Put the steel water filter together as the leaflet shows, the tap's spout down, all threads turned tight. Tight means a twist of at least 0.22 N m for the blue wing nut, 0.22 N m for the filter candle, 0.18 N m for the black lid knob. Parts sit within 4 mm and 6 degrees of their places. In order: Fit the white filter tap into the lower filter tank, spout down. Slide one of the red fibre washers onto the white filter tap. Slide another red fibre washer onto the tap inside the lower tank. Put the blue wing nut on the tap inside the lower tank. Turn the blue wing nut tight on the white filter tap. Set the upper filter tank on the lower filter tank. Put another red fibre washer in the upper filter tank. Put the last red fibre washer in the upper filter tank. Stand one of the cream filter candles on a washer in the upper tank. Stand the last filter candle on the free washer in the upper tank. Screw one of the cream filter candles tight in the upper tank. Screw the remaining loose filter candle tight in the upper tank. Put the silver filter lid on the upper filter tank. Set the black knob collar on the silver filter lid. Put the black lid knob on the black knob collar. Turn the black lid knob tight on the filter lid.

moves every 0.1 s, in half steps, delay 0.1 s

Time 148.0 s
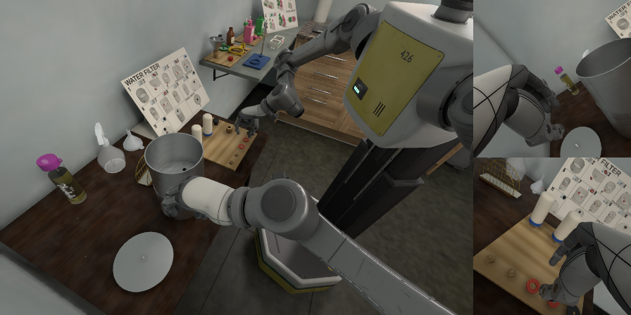C547 R520657430493599493406496534021t514525634i516577636m507547580r489544572e569612511 L483614306465593515585538463028t515471634i525427635m507427635r489426631e590562235

L499572424500520500500
L500556443500514500500
L501530469500508500500
L502510489
hold
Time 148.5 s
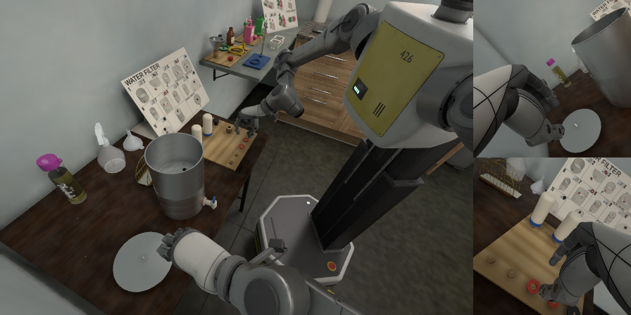C547 R520657430493599493406496534021t514525634i516577636m507547580r489544572e569612511 L483626293467593519580538454028t515472634i525427635m507427635r489427631e593562234

L502498504
hold
hold
hold
L502498504
R503498503
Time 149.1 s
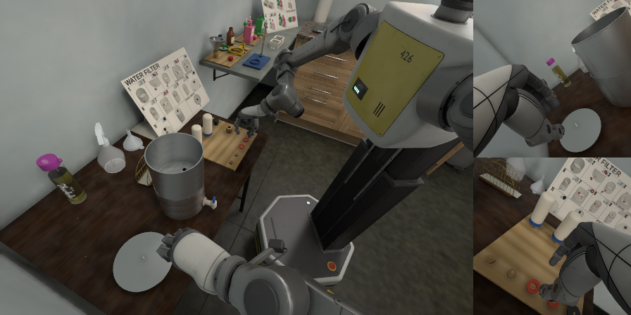C547 R520657430493599493406496534021t514525634i516577636m507547580r489544572e569612511 L483626293467593519580538454028t515472634i525427635m507427635r489426631e593562234

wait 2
R501500501
R500500503
R497500503 L503498503 B499502498
R497498503500498500500 L503498503500498500500 B499504496
R499498501 L504498501 B499505495
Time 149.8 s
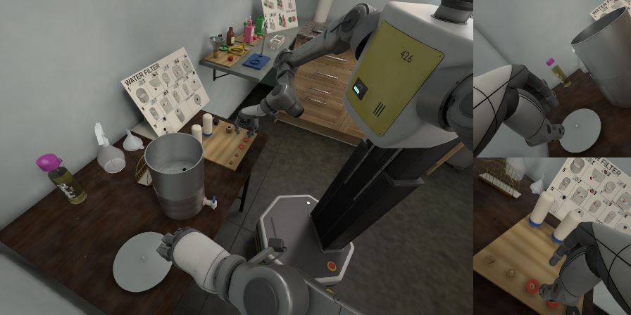C547 R520657431493600493406496534021t514525634i516577636m507547580r489544572e570611511 L483626294467593519580538454028t515472634i525427635m507427635r489426631e592562233

hold
R499500501
R497498503 L503498503 B500501499
R496498504 B499502498
R497498503500498500500 L504496501500498500500 B499503497
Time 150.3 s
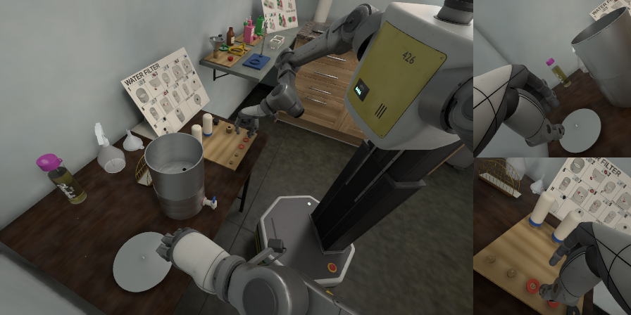C547 R520657430493600493406496534021t514525634i516577636m507547580r489544572e571611511 L482626294467593519580538454028t515472634i525427635m507427635r489426631e592562232

R497498503 L506498500 B499504496
R497498503500498500500 L507498501500498500500 B499506495
R494500503500498500500 B498506494
R492500503500498500500 L504498501499498501500 B498507494
R490498505500496500500 L507498501499496501500 B498507493
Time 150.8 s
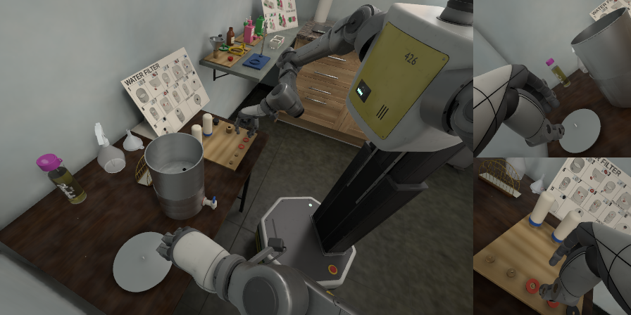C547 R521657430493600493406496534021t514525634i516577636m507547580r489544572e574609510 L482626294468593519580538454028t515472634i525427635m507427635r489426631e591563230

R492498506 L507498501500496500500 B498508492
R490498505499496501500 L506498500500496500500 B497509491
R489498506 L507498501 B497509491
R489498506500496500500 L507498501500496500500 B498509491
R489500506500496500500 L507496501500496500500 B498510491
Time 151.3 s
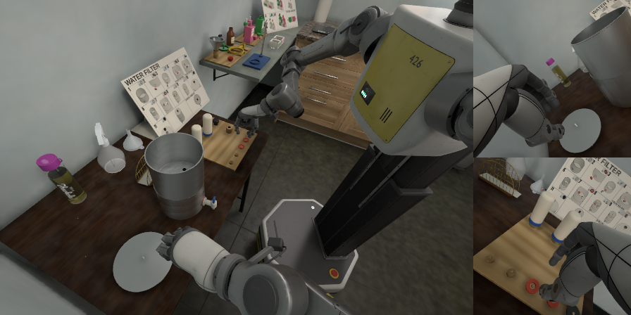C547 R521657430493600493406496534021t514525634i516577636m507547580r489544572e579607509 L483626294467593519580538454028t515472634i525427635m507427635r489427631e590565227

R486500506500496500500 L506498503500496500500 B497511490
R487498505 L507500501500496500500 B497511489
R487496505500496500500e489484506 L510498501500496500500 B497511489
R489498506500496500500e489484506 L507498501500496500500 B497511490
R488500508500496500500 L507500501500496500500 B497511490
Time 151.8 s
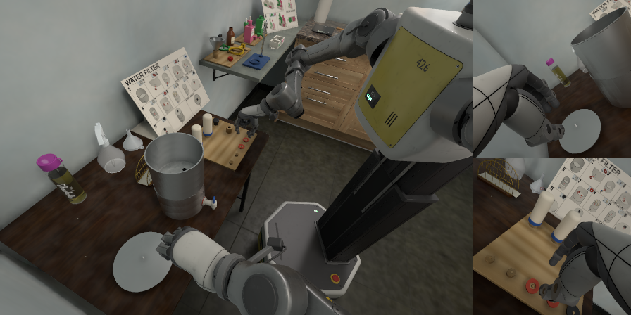C547 R520657430494600493406496534021t514525634i516577636m507547580r489544572e584604507 L482626294468593519580538454028t515472634i525427635m507427635r489427631e588567223

R488500508499496501500 L507498501500496500500 B497510490
R486498506499496501500 L507496501500496500500 B497510490
R489498506500496500500 L509498502500496500500 B497510490
R490498505500496500500 L509498502 B498510490
R490498505500496500500 L507498501499496501500 B498510491
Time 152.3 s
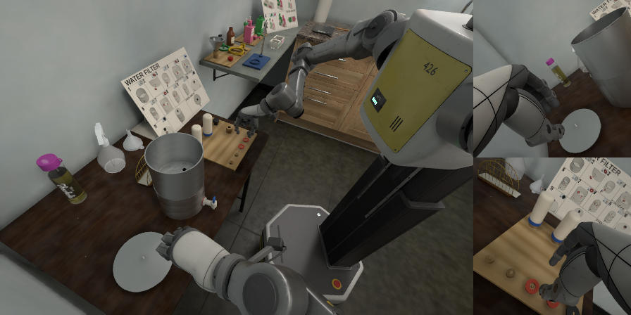C547 R520657431494600493406496534021t514525634i516577636m507547580r489544572e589601504 L483626294468593519580537454028t515472634i525427635m507427635r489427631e585568219

R490500505 B498509492
R490500505501496501500 L506500500500496500500 B497508492
R490498505 L507498501 B498508492
R493498505499498501500 L507498504500498500500 B498507493
R494498503499498501500 L504498501500498500500 B498506494
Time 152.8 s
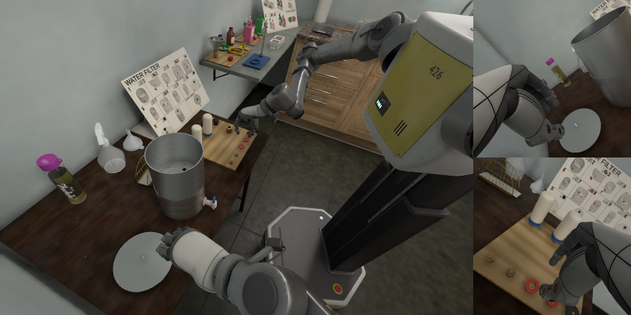C547 R520657431493600493406496534021t514525634i516577636m507547580r489544572e593600502 L482626294467593519580538453028t515472634i525427635m507427635r489426631e583570216

R494500503500498500500 L503498500500498500500 B498505495
R496498504500498500500 L504496501 B499505495
R497498503 L504498501500498500500 B499504496
R497498503 B499503497
L504498501
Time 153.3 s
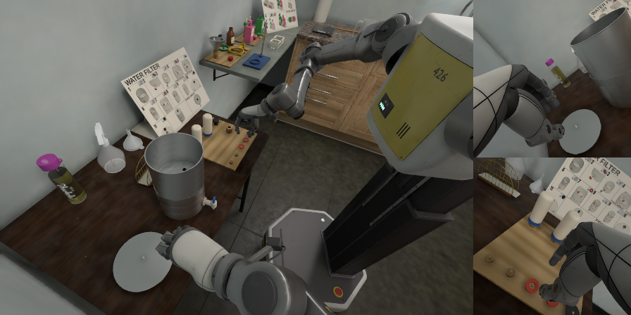C547 R521657431493600493406496534021t514525634i516577636m507547580r489544572e595599501 L482626294468593519580537453028t515472634i525427635m507427635r489427631e582570214

L504498501 B500501499
hold
R501500501
hold
hold
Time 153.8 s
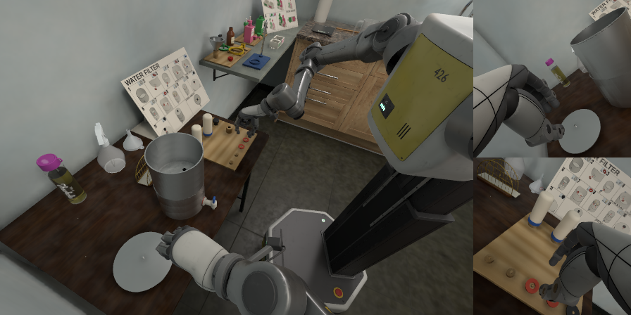C547 R521657431493600493406496534021t514525634i516577636m507547580r489544572e596599500 L482626294468593519580537453028t515472634i525427635m507427635r489426631e582570214

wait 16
R500498503
R499498504 B497500502
R495498506500502500500 B494500504
R492498509 B492499505
R491498513500502500500 B490499506
R487500515500504500500 B488499508
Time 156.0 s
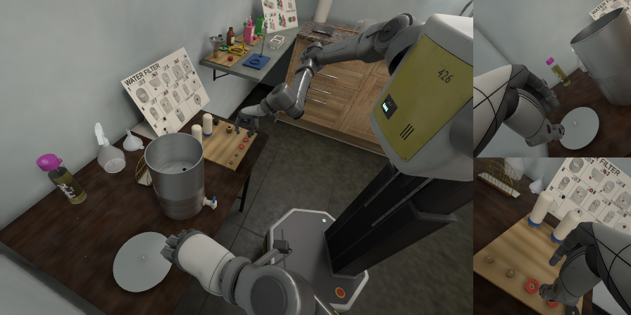C547 R520657431493600493406496534021t514525634i516577636m507547580r489544572e596598500 L486626292468593519581537454028t515472634i525427635m507427635r489426631e587570213

R485500516 B486500509
R482498516500504500500 B485499510
R481498518500504500500 B484499510
R481498518499504501500 B484499510
R482498519500504503500 B485500510
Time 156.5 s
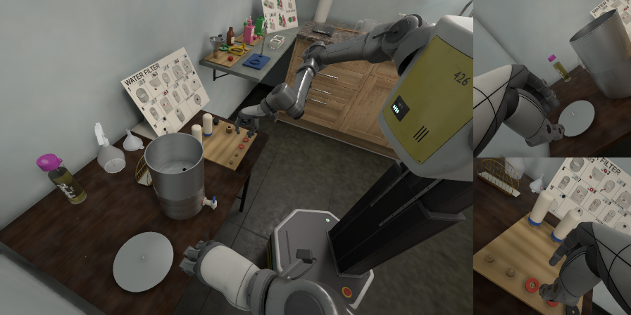C547 R521657431493599493406496534021t514525634i516577636m507547580r489544572e599597499 L497626286467593517582537457028t515472634i525427635m507427635r489427631e600570211

R484498518501504501500 B486499510
R484498515500504500500 B488499509
R488498513 B489499507
R489500512500502500500 B491500506
R493498507 B493500504
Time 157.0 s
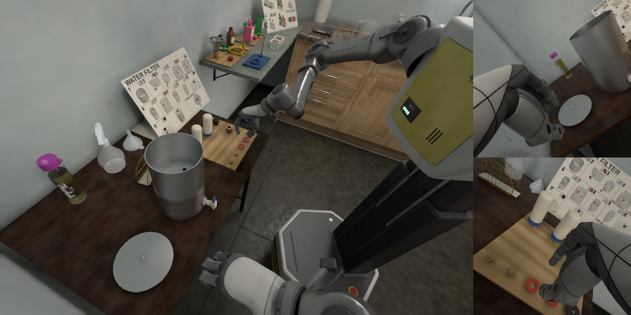C547 R521657431493600493406496534021t514525634i516577636m507547580r489544572e600596498 L506626282466593516584537460028t515472634i525427635m507427635r489427631e611570210

R497498503
R500500503
R500500503500502500500
hold
hold
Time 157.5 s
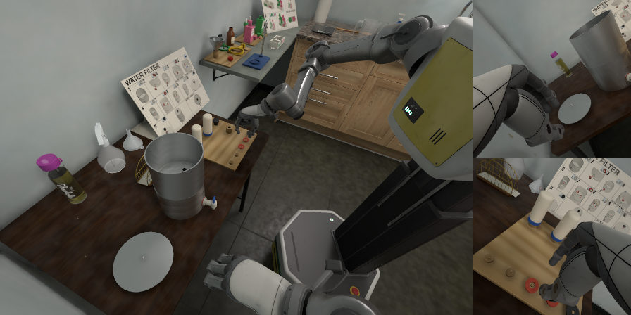C547 R521657431493600493406496535021t514525634i516577636m507547580r489544572e600596497 L506626282466593516584537460028t515472634i525427635m507427635r489427631e612570210

hold
R501516499
R499536499497498500500
R497556497
R497564497497498500500
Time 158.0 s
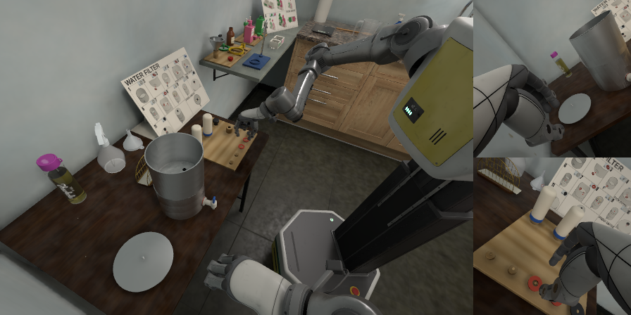C547 R520664430493599492406496534021t514525634i516577636m507547580r489544572e601600496 L506626282466593516584537460028t515472634i525427635m507427635r489427631e612570210

R500558497e504524484
R501542499499498501500e501516490
R501526501
R501516501
R500506500
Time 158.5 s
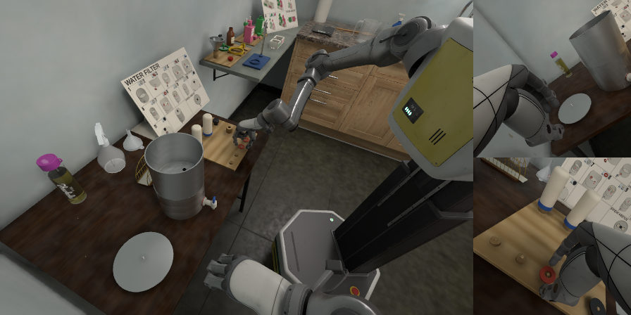C547 R520675430493599491406497533021t514525634i516577636m507547580r489544572e602604493 L506626282466593516584537460028t515472634i525427635m507427635r489427631e612570210

hold
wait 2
Rt501504500i500496500
Rt501505500i500494500
Rt501505500i500494500
Rt501504500i500494500
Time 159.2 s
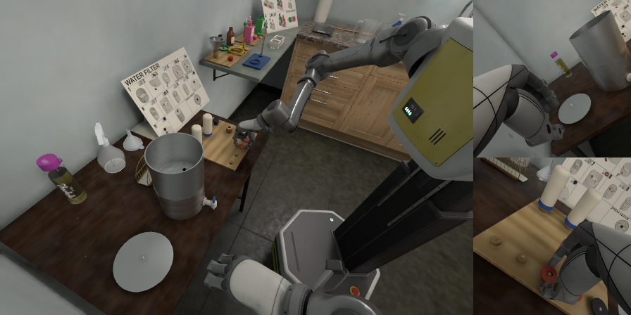C547 R520675430493599491406496533015t515529634i516572636m507547580r489544572e602604493 L506626282466593516584537460028t515472634i525427635m507427635r489427631e612570210

Rt500501500i500497500
Rt500505499i500494498m500500499r500500499
Rt500509498i501491497m500500496r500500497
Rt500509497
Rt501510498i502491498m500500496r500500497
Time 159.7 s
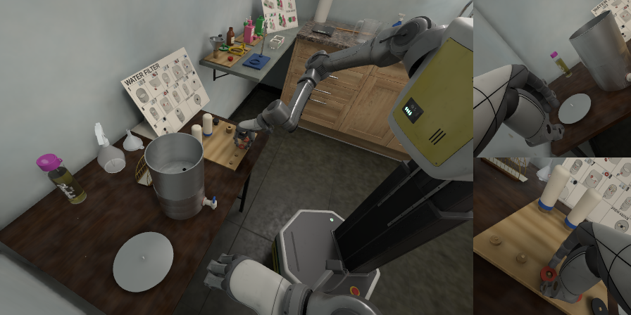C547 R520675430493599491406496533013t515530634i516570635m507547577r489544569e602604493 L506626282466593516584537460028t515472634i525427635m507427635r489427631e612570210

Rt500510498i501491498m500500497r500500497
Rt500510498m500500497r500500497
Rt501509498m500500497r500500497
hold
R501494501t500509498m500500497r500501497
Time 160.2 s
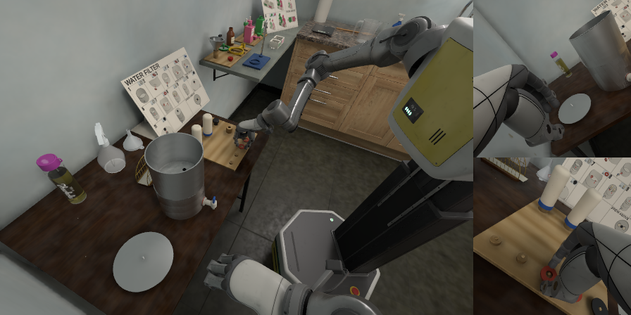C547 R520675430493599491406496533012t515530634i516570635m507547573r489544565e602604493 L506626282466593516584537460028t515472634i525427635m507427635r489427631e612570210

R501488501t500509498m500500497r500501497
R501468501t500509498m500500497
R501440499t500509498m500501497r500501498
R491416486t500509498
R473402464500498497500t500509498r500501499e445466495
